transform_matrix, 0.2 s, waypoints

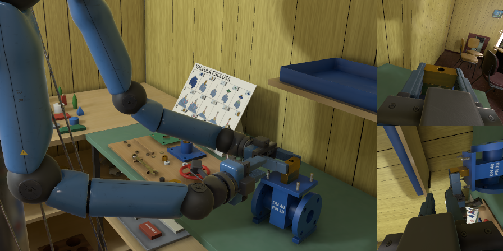R 539 -2 1026, 68 73 0, 0 0 -100, 25. L 644 119 977, 73 -68 1, -68 -73 0, 58. Base. Camera 373 -939 1497, 0 93 -37, 100 1 2
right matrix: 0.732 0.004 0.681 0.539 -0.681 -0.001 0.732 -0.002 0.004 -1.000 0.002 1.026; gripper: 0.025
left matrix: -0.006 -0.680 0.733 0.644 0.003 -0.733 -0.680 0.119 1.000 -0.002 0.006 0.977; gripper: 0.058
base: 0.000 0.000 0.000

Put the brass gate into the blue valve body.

right matrix: 0.732 0.005 0.681 0.538 -0.681 -0.001 0.732 -0.002 0.004 -1.000 0.002 1.026
left matrix: -0.008 -0.681 0.732 0.643 0.005 -0.732 -0.681 0.119 1.000 -0.001 0.009 0.974; gripper: 0.048
